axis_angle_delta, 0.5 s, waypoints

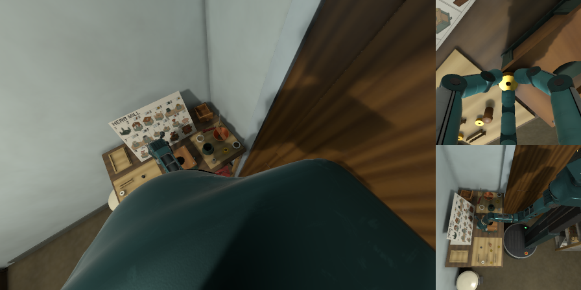R 522 52 908, 2 0 -100, -95 -33 -2, 18, tips 0 -17 151, 15 9 151, -15 9 151. Base. Camera 84 -34 1702, 38 -25 -89, -55 -84 0

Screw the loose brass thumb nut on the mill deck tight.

position: 0.0 -0.1 0.3; rotation: -0.06 -1.00 0.01 0.2; gripper: 0.4; thumb: 0.0 0.6 -0.3; index: -0.8 -0.5 -0.4; middle: 0.8 -0.5 -0.4
base: 0.0 0.0 0.0
